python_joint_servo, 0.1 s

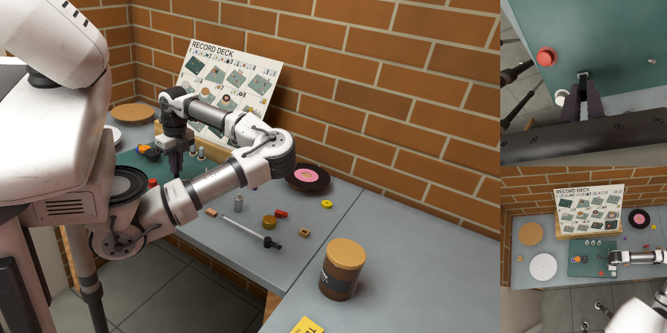R joints -5 108 -79 123 -69 90 4, 370 362 115, 1 0 -100, 80 59 1, 11. Torso joints 622. Base. Camera 340 -595 719, 23 82 -52, 97 -22 8
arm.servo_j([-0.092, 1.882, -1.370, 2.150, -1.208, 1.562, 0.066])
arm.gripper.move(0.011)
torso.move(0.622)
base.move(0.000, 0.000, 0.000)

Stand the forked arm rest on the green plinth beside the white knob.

arm.servo_j([-0.093, 1.876, -1.382, 2.153, -1.216, 1.555, 0.066])
arm.gripper.move(0.021)
torso.move(0.621)
